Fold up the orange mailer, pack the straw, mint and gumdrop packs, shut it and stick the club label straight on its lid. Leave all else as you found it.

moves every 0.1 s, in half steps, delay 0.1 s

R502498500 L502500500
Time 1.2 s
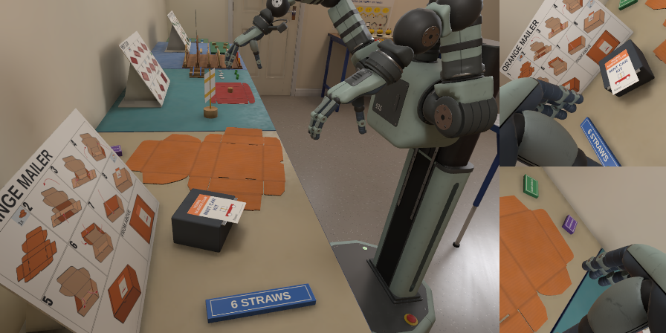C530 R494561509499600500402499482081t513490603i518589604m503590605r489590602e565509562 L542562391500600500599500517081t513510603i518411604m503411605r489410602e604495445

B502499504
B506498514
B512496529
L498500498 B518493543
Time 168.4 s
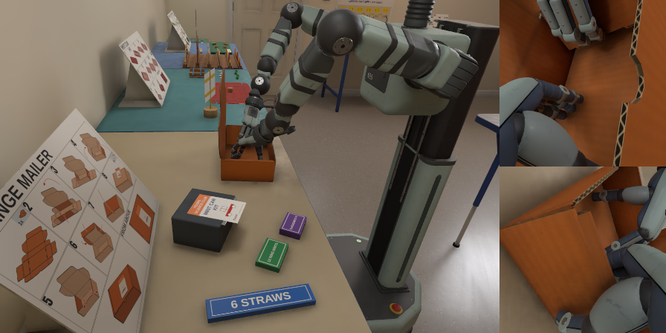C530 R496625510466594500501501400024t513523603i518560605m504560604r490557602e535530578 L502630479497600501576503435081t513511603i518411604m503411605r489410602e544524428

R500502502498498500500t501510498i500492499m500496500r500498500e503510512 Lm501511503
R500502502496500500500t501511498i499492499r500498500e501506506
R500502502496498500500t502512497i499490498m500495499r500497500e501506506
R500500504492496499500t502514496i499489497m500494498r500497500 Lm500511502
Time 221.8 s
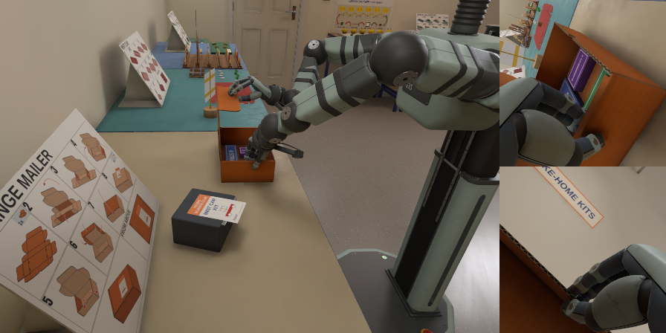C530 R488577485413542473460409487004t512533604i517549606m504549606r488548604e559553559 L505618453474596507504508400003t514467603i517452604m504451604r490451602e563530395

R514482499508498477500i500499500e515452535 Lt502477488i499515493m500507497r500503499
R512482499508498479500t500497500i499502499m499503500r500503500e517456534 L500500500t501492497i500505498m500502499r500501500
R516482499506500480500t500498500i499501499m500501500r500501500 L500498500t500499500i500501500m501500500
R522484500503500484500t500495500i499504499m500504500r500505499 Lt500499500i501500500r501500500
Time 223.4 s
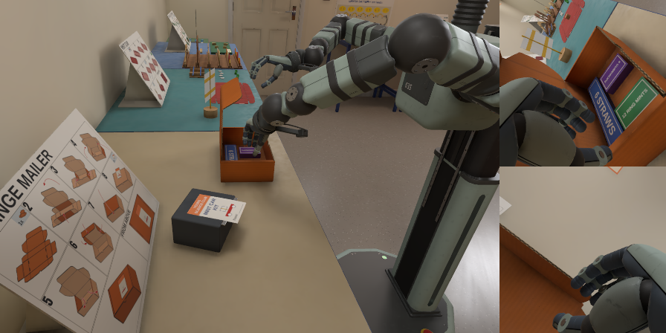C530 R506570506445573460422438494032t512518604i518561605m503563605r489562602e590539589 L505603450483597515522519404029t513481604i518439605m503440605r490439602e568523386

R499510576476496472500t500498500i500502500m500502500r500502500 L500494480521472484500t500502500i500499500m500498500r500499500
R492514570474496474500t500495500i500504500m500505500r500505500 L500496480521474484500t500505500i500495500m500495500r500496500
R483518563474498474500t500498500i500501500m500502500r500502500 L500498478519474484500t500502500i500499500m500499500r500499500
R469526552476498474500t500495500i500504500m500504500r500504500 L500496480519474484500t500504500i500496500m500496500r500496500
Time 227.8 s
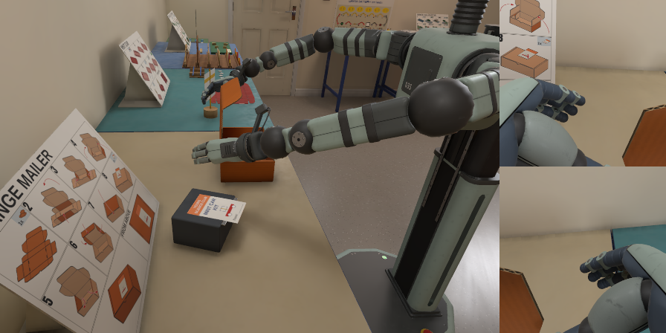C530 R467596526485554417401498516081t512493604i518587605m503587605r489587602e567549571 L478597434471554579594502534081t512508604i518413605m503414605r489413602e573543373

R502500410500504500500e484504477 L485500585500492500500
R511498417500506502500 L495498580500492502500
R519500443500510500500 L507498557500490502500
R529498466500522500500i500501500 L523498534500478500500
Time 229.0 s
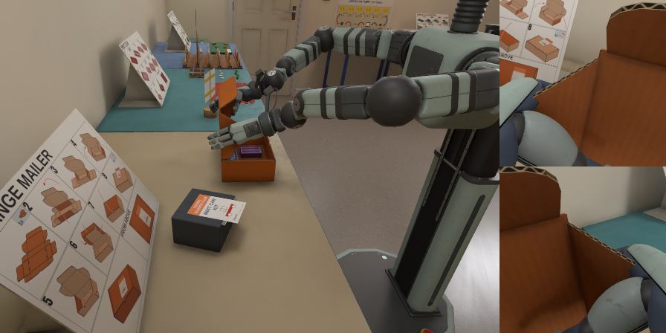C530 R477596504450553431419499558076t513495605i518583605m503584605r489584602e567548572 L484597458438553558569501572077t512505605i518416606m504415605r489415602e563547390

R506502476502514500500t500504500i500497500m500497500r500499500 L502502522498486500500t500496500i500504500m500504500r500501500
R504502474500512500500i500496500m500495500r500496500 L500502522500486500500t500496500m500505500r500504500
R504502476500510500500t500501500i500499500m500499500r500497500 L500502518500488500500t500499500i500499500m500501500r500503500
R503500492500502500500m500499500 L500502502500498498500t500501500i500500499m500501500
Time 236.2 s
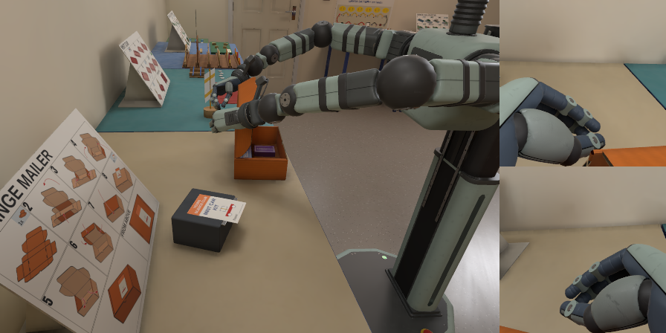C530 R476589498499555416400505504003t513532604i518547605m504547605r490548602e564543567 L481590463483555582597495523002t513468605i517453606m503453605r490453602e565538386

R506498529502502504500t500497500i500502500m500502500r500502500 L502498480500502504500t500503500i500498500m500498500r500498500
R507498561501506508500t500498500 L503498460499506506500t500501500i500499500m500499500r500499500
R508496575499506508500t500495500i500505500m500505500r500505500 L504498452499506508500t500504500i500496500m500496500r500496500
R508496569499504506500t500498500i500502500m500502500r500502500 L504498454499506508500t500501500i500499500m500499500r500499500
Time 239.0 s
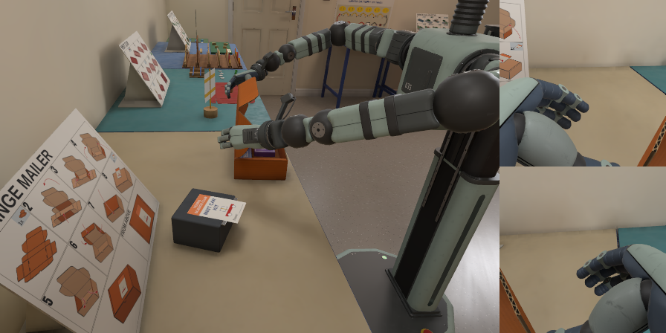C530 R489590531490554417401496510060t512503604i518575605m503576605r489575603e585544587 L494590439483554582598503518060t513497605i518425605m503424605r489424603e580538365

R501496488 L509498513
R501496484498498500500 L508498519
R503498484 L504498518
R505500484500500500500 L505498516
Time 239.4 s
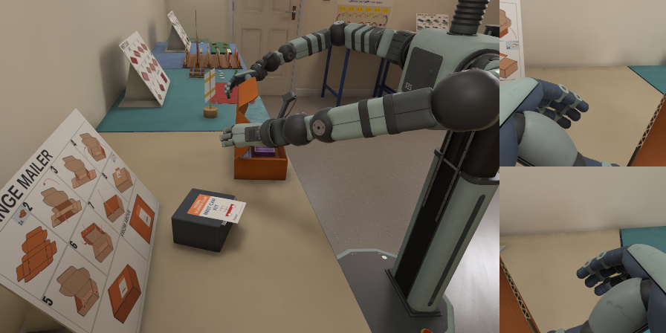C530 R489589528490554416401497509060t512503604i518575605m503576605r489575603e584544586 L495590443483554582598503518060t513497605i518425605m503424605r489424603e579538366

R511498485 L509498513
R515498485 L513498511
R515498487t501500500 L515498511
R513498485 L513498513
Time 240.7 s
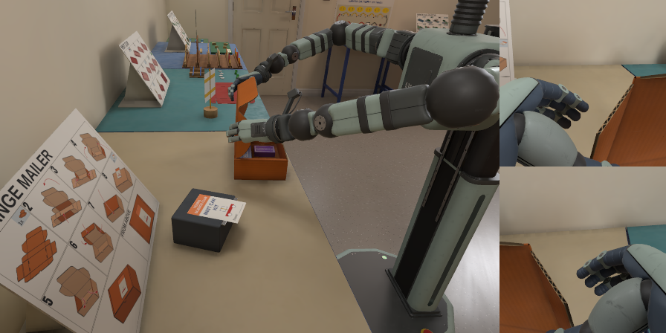C530 R492590525490554416401497510060t513503604i518575605m503576605r489575603e586544588 L498590446483554583598503518060t513497605i518425605m503424605r489424603e579537366

R486498519 L488498477
R481498506 L481498488
R480498496 L480498498
R488498495 L488498501
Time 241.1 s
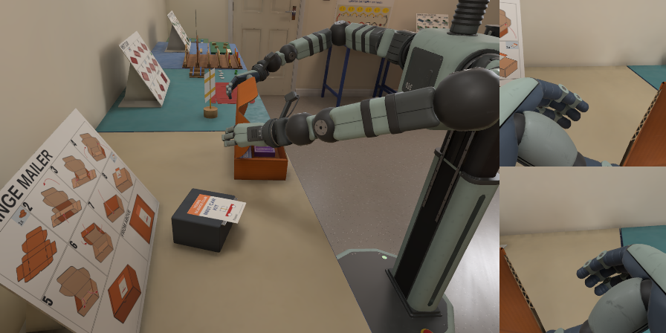C530 R489590529490554416401497510060t513503604i518575605m503576605r489575603e584544586 L495590442483554583598504518060t513497605i518425605m503424605r489424603e579537366

hold
hold
hold
R503498494 L502498504
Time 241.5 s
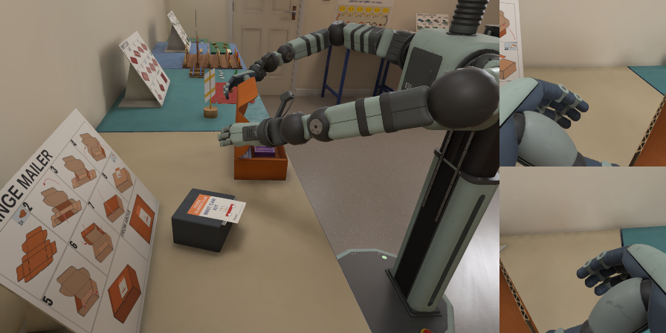C530 R488590528490554416401497510060t513503604i518575605m503576605r489575603e583544586 L494590442483554583598503518060t513497605i518425605m503424605r489424603e578537367

R501500488 L501500512
R502500482 L501500516
R504498480 L502500518
R504498476 L502498520
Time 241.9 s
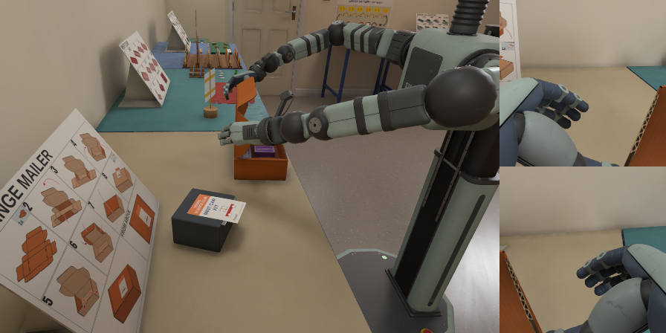C530 R488590526490554416401497510060t513503604i518575605m503576605r489575603e582544585 L493590445483554582598503518060t512497605i518425605m503424605r489424603e577537368

R504498474 L500498524
R503498470e489506493 L500498528
R503498470t500501501e489508493 L500500528t501499500
R504500480 L502498518
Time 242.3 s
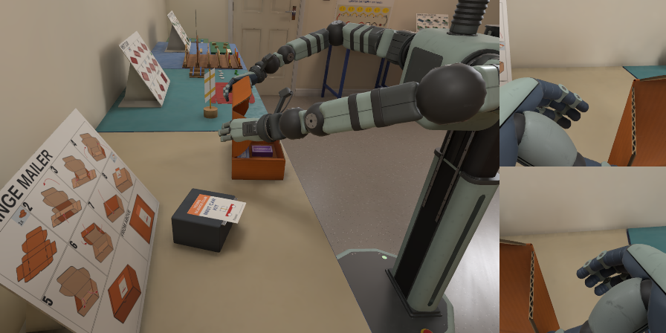C530 R488590520490554416401497510060t512503604i518575605m503576605r489575603e581544584 L493590450484554582598503517061t512498605i518425605m503424605r489424603e574537371

hold
R502498496t501501500 L502498500
hold
R502498496t501498500i500499500m500498500r500499500 L502500502t501498500i500501500m500502500r500501500
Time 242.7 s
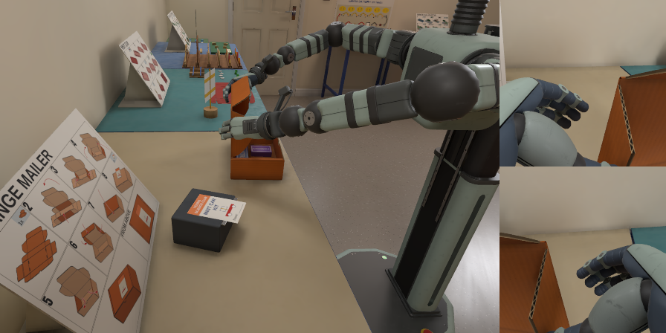C530 R488590519490554416401497510060t512503605i518575605m503576605r489575603e581544584 L493590452483554582598503518060t512497605i518425605m503424605r489424603e574537372

R503498484t501501500m500499500r500496500 L503500516m500501500r500504500
R507498470t501507500i500496500m500498500 L501500532t501493500i500504500m500502500r500505500
R505498466t501514500i500493500m500496500 L499500534t501487500i500507500m500503500e484512519
R503498470t501513500i500493500r500497500 L500500528t501485500i500508500m500505500r500503500e486510517
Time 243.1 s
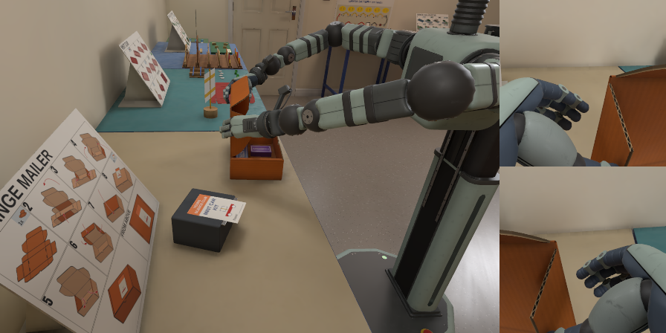C530 R488590515490554416401497510054t512506605i518573605m503574605r489572602e579544583 L493590456484554583598503517054t512493605i517427605m503426605r489428603e572538375

R502498476t502516498i500490499m500493499r500495500 L498500520t502484498i500509499m500507499r500505500
R502498478t502516497i500488499m500494499 L500498520t501490499i500509500m500504500
R500498480t502518496i500486498m500490499 L498498520t501492499i500509500m500504500r500504500
R500498480t502515496i500487498m500491499r500497499 L498498518t502492499m500503500r500504500
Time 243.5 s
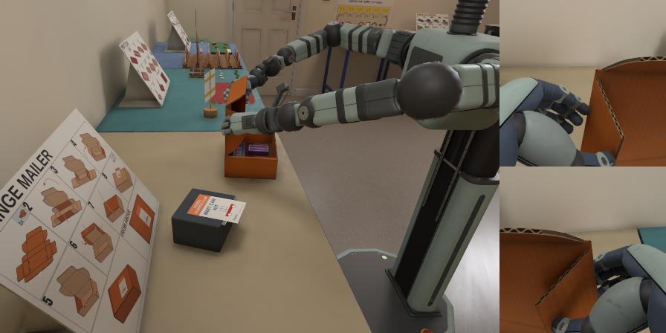C530 R488590510490554416401497510032t512521603i518564605m503566604r489567603e577544582 L492590461483554582598503518042t512485604i517429605m503432605r489433603e570538377

R498496482t502512497i500488498m500492499r500497499 L497498516t502491498i500510499
R495496484t502507499m500494500 L493498511t502489498i500510499m500502499
R493496485t501502500i500495499m500497500r500498500 L491498511
R491498487t501503500i500494499m500496500 L489498509t502487498i500512499m500501500
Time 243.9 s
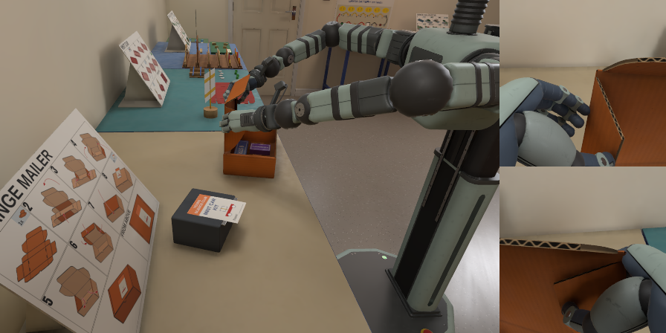C530 R487590507490554416401497510011t513532601i518554604m503557604r489564602e575544580 L491590464483554582598503518040t511485604i517430605m503436604r489436603e568538380

R487498485r500498500 L489498511t502486497m500501500
R487498485t501506499i500495500m500496500r500498500 L487498511t503485497i500514499
R487498485t501507498i500496499 L487496513
R487498483t501509497i499493498m500496499r500498500 L487498515
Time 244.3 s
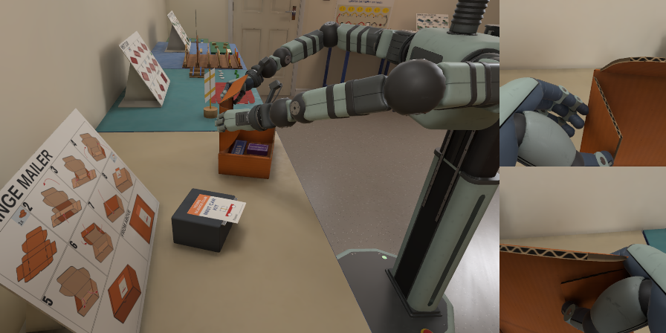C530 R484589506490553416401497510007t513532602i518551604m503553604r489562602e573544578 L487590464482554582598504519039t511484604i516428605m503436604r489436603e567538383

R486498481t501509497i499492498m500496499r500498500 L488498517
R488500479r500498500 L490498517
R490500479t502510497r500498500 L492498519
R492500479i500492498 L494498520
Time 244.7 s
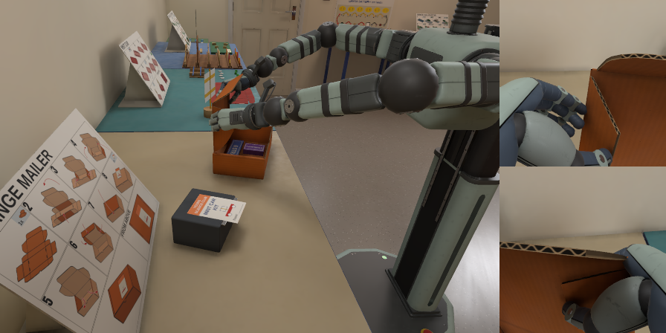C530 R480589505489553416401497511006t512532602i517550604m503551604r489560602e570544575 L483590465481554582598504520038t511482604i515426605m503437604r489436603e565539385

R494500479t502511497m500497500r500498500 L496498520t502488497i503518499m500501500
R494500477t502511496 L498498520
L502498520
Rt502512496i500491497m500496499r500498500
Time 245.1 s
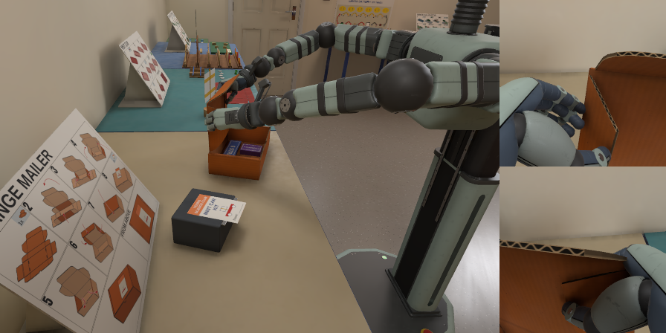C530 R477589505489553416401497511006t512532602i517550604m503550604r489558602e569544574 L480590465480555581598504521036t511480603i514424605m503437604r489436603e565539387

hold
hold
L501496492
Rm501496498r500498500 L493494465
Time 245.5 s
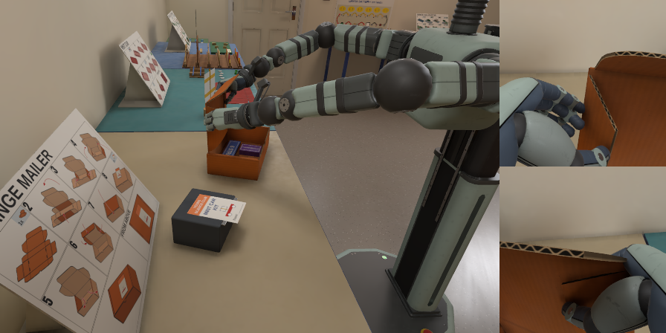C530 R477589504489553416401497511006t512532603i517550604m503550605r489556602e569544574 L480590464481554582598503520036t511480603i515424605m503437604r489436603e565539386

L488494457
L488496459
Rt500510496r500499500 L485498465t502499500i500503499m500499500r500499500
Rt499508497i500493498m500497499 L483498468t501508502i500497500r500500499
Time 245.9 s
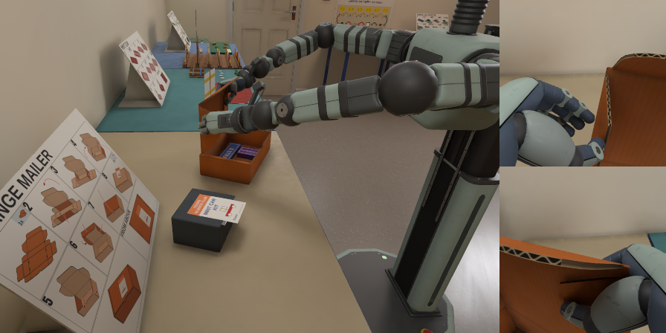C530 R478589502490554416401497510006t513531603i517550605m504549604r489554602e568544573 L477589456483554582598504518019t513471601i517442604m503437604r489436603e566540384

L479500468t500516503i500491501m500496501r500497500
L477500470t500511502i500496501m500500501r500501500
L472500473t500510501i500495501m500497501r500497500
L470498479t500503500i500499500m500500501r500499500
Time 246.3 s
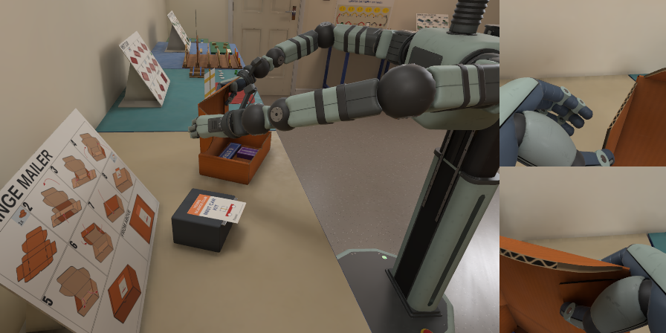C530 R478589502490554416401497510006t513531603i517550605m504549604r489554602e568544573 L471589450483554582598504517037t513485604i518436605m503435605r489435602e565541385

L475500486t500505500i500496500m500496500r500496500
L483498490t500507500i500493500m500494500r500494500
L490498495t500510500i500491500m500492499r500492500
Lt500509500i500494500
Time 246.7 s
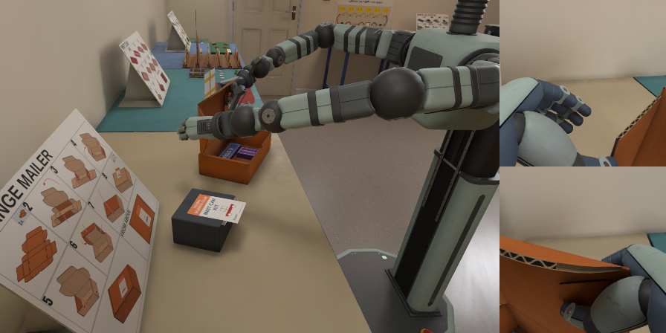C530 R478589502490554416401497510006t513531603i517550605m504549604r489554602e568544573 L466589448484554582598504517053t512494604i518428605m503429605r489428602e563543389

Lt500504500
Lt501500500
L504498496t500499500i500498500m500498500r500497500
R500498496500492500500 L504498478t500501500i500497500m500497500
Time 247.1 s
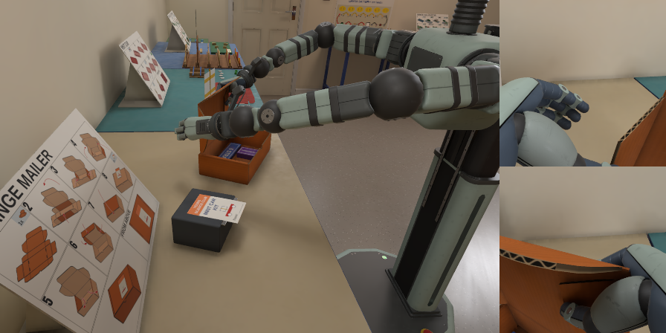C530 R478589502490554416401497510006t513531603i517550605m504549604r489554602e568544573 L466590448483554582598504517059t513497604i518425605m503425605r489425602e563543389

R497498494500486500500 L503498460
R497498490502484502500 L509500463r500499500
R497498490502482502500 L520500478
R499498490500482500500t498509497 L525498488
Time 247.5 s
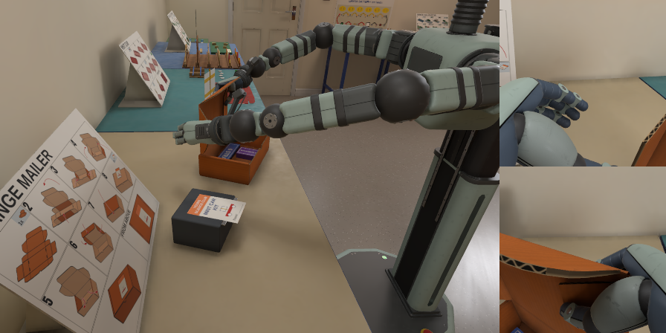C530 R477589501499554416400496498006t513530603i517550605m504549604r489554602e566544570 L467590441483554582598504517063t513499604i518423605m503423605r489423602e565543384

R499498490500482500500 L527496492
R499498490500482500500t498510496m500497498r500499500 L529496494
R499498490500484500500t498509497 L529498494
R499498490500484500500 L528498496e512500481
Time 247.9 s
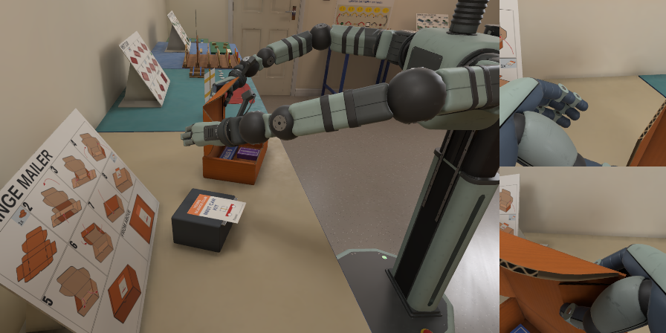C530 R476589499510554416401496486006t513530603i517550605m504548604r490553602e562545565 L473590440483554582598504518063t513499604i518423605m503423605r489423602e569541379

R499498490500482500500m500498499 L528498496e510502483
R501498488500482500500 L528500498e514498483
R501498488500484500500 L528498498e509502485
R503498492500490500500 L520498498e505500492
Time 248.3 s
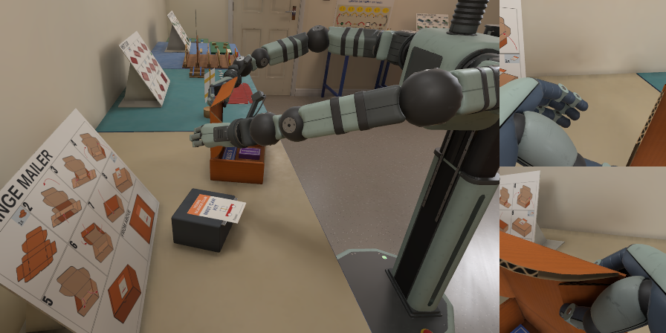C530 R476589497521554418404496473007t513530604i517550605m503548603r490553602e559546559 L478590439483554582598504518063t513499604i518423605m503423605r489423602e572540374

Le500502500
Rt498511496r500499500
Rt498513496i500493498m500497499
Rt498515495i500492498
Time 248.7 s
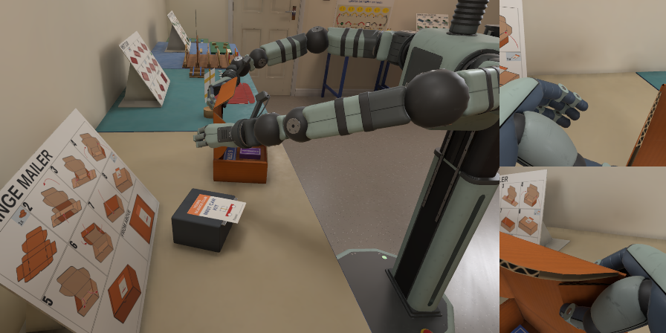C530 R476589496522554419404497472006t512531604i517550605m503548604r490552602e559547559 L479590439483554582598504518063t513499604i518423605m503423605r489423602e572540373

Rt498515494i500491497m500496498r500499500
Rt499516494i500489497m500495498 L500500502500500498500
Rr500499500 L495500506501504494500
L495500512501506494500
L497500516500504496500
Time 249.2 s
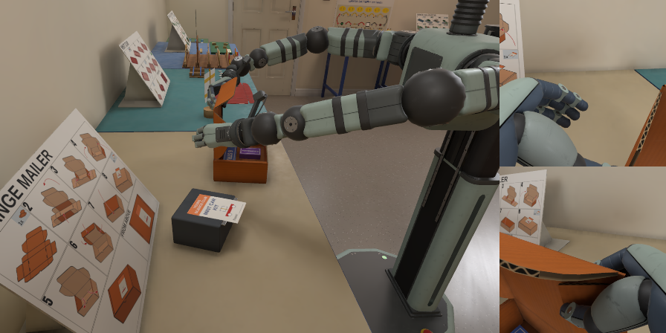C530 R476589496522554419404497472006t512530604i517549605m503548604r490551601e559547559 L478590440487554583599501515063t513499604i518423605m503423605r489423602e571540375

L500500518500504498500
L504498520500504500500
L506498525500506502500
L507498531500508502500
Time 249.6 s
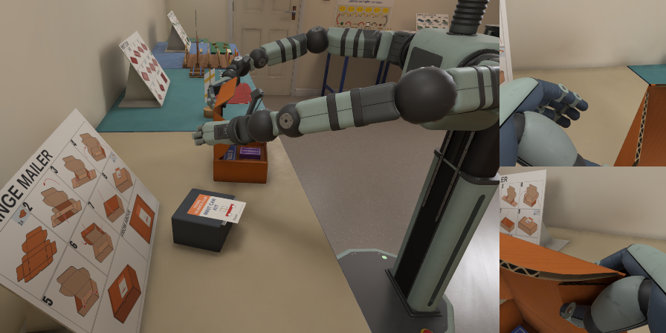C530 R476589496522554419404497472006t512530604i517550605m503548604r490551601e559547559 L479590444490554583599500512065t512501604i518423605m503423605r489423602e569540378

L507498533500508500500t501497501
L509498535500506500500
L507498535500504500500t501496501
L503498534500504500500t501495500
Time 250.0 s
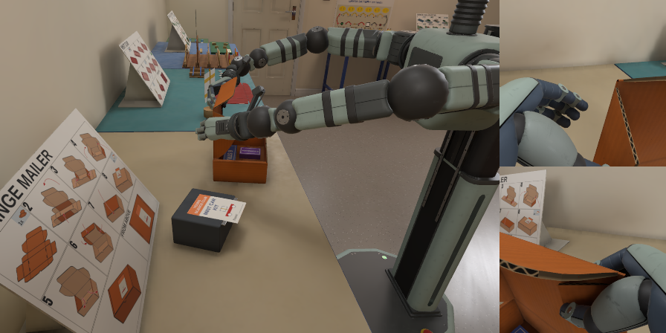C530 R476589496522554418404497472006t512530604i517550605m503548604r490551601e559547559 L480590452494555584600500507065t512500605i518423605m503423605r489423602e568540381

L502498528
Lt502496500
R504498498t498516493i500489496r500499500
hold
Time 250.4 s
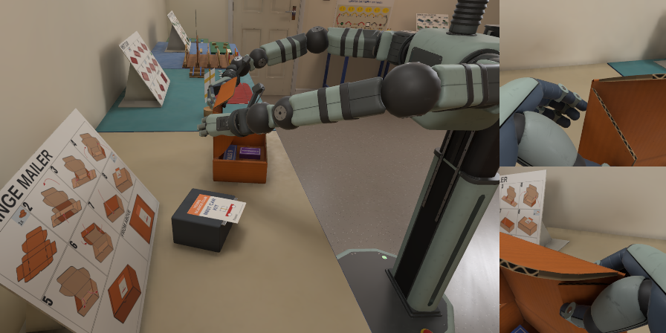C530 R476589496522554418404497472006t512530604i518550606m503548604r490550601e559547559 L480590455496555584600500505063t512499604i518423605m503423605r489423602e566540383

hold
L501500506t501498500r500503500
L503500514t501493500i500503500m500502500r500506500
L503498516t501487500i500506500m500504500
L503498514t501486500i500507500m500504500
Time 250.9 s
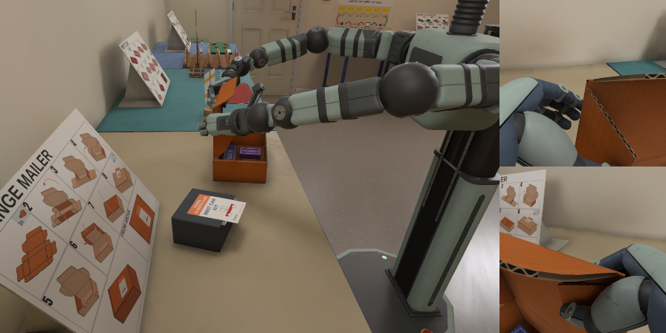C530 R476589497522554418404497472006t512530604i518550605m503548604r490550601e559547559 L480590458496555584600500505057t512495604i518426605m503425605r489428602e566540384

L501498512t501482499i500508500m500505500
L501500512t501488499i500504500m500502500
L501500512t501483497i500510499m500509499r500502500
L499498510t501488498r500506500
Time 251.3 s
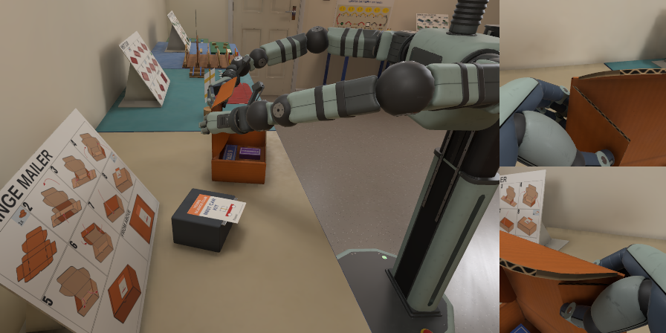C530 R476589497521554418404497473006t512530604i518550606m503548604r490550601e559547559 L480590460496555584600500505036t512481604i518434605m503430605r489429602e565540386

R504498498500500500500 L499498508t501495500i500505500m500507500r500509500
R504498498500502500500 L501498508i500503500m500504501r500510500
R504498498500508500500 L501498510500498500500t501499500i500503500m500503501r500508500
R506498499500512500500 L503498510500494500500t501498500i500503500m500503500r500506500
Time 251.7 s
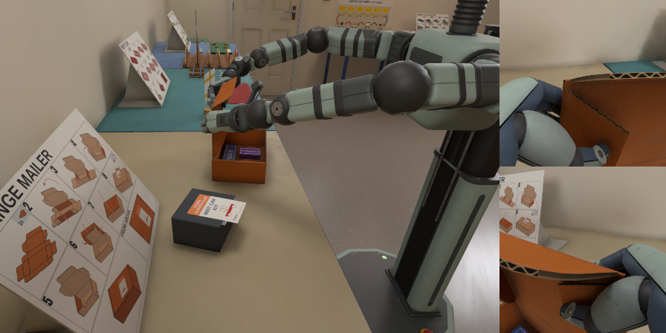C530 R476589496519554418403497476006t512530604i518549605m503547604r490550601e559546560 L479590462495555584600500506025t512477603i518440605m503438605r489439603e564540387

R506498501500514500500 L505498510500494500500t501497500i500503500m500503500r500502499
R504498500502514500500 L505498508500494500500t501496500i500503500m500503500r500502499
R504498498502516500500 L503498508500494500500t501494499i500504499m500504499r500502499
R504500496500516500500 L503498508502494500500t501493498i500505499m500504499r500501500
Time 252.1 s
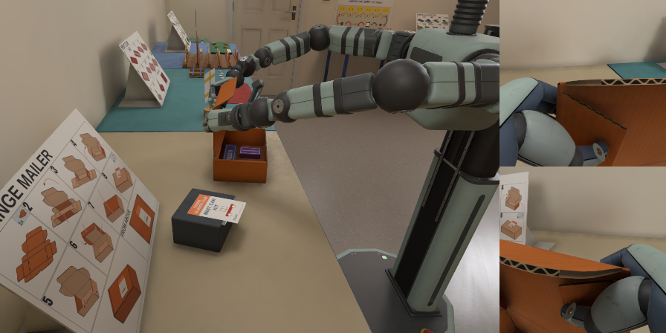C530 R476589497510554417401497487005t511531604i518549605m503548604r490550601e562545564 L479590463491555583599500511019t512474603i518443605m503442605r489441602e564539387

R504500498500514500500 L503498508502494500500t502493498i500505499m500504499r501501500
R504500498500514500500 L503498506500494500500t502493498i500505499r501502500
R504500498500516500500 L503498506500494500500t502494499i500505499m500504500
R504500498500516500500t500515495m501494497r500499500 L503498506500494500500t502493499i500505499
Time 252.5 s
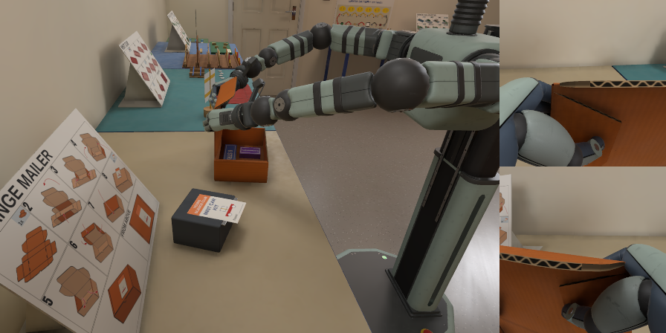C530 R476589497500554416400497498005t511531603i518549605m503549604r490550602e564544567 L479590465487555583599500516010t512469602i518447604m503445604r490443602e564539388

R504500498500516500500 L505498506500494500500t502493498i500506499m500504499r500502500
R504500498500514498500 Lt502492497i500507498m500506498
R502500498500510500500 L506496505500498500500t501492497i499508498m500506498
Rt501515494i499492496r500498499 Lt501492497m501506498r500502499
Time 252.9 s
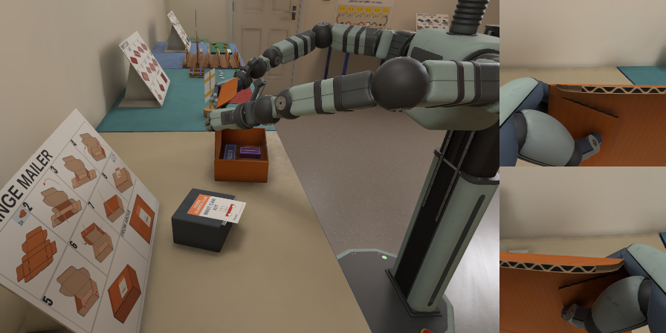C530 R476589497493554416400498507005t510530604i518547605m503549604r489550602e565544569 L479590465484555582598500519005t512466602i518449604m503447604r490444602e564539388

Lt502491497
Li500508498
Rt503515495i499493498 Lt503490496m500506498r500501500
Li500508497
Lm500507498
Li500508497r500502500
Rt503516494i499493497r500499500
hold
R502500498t503512496i500495498m500496498 Lt503486494i499510496m500508497r500503499
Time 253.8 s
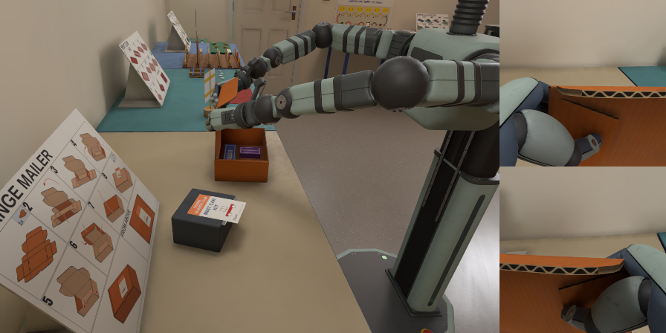C530 R476589497493554416400498508006t510530604i517547605m503548604r489550602e565544569 L479590465484555582598500520004t512466602i518450604m503448605r490445602e564539388

R502500502502502500500t501504499i500498499m500498499r500499500 L504498504502502502500t504480490i499514494m500510496r500504499
R503502506502504500500t500499500i500501500m500501500r500500499 L504498502502504502500t503484493i500511496m500507497r500503499
R505502508500506500500t500499500i500501500r500501500 L504498500500506502500t501494498i501503499m501502499r500501500
R505502510500506500500 L504498498t501500500i500499500m501499500r500499500
R505500510 L504498496500502502500i500499500r500498500
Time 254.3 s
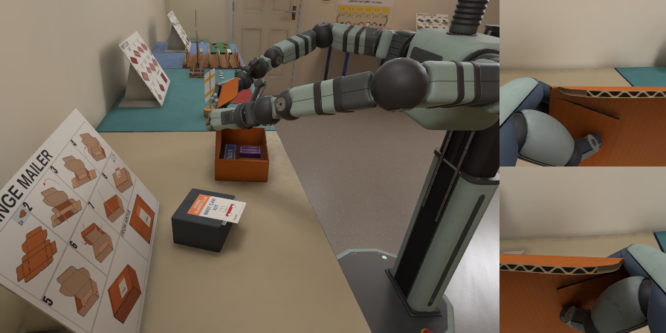C530 R477589498491554416401499510009t510527604i518549605m503550604r489551602e566544570 L480590465485555583599501517005t512467602i518450604m503448605r490446602e564539388

R505500508t500499500i500501500m500502500r500502500 L505498492t500499500i500501500m500501500r500499500
R507498507t500496500i500506500m500506500r500506499 L507498491t500499500i500501500m500501500
R507498507t501499500i500505500m500503500r500502500 L509498489t500500499i500500499m500499499r500499500
R507498507t501496500i500507500m500505500r500503500 L509500489t500503499i500496499m500495499r500495500
